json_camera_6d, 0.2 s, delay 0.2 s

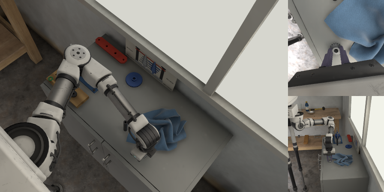R -3 230 1068, -7 43 90, 66 -65 36, 23. Base. Camera 1081, 7 -44 -90
{"arm": {"position": [-0.003, 0.230, 1.068], "rotation": [-0.744, -0.623, 0.243, 0.665, -0.653, 0.363], "gripper": 0.023}, "base": [0.000, 0.000, 0.000]}

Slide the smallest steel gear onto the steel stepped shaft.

{"arm": {"position": [-0.006, 0.207, 1.035], "rotation": [-0.744, -0.622, 0.243, 0.665, -0.653, 0.363], "gripper": 0.000}, "base": [0.000, 0.000, 0.000]}
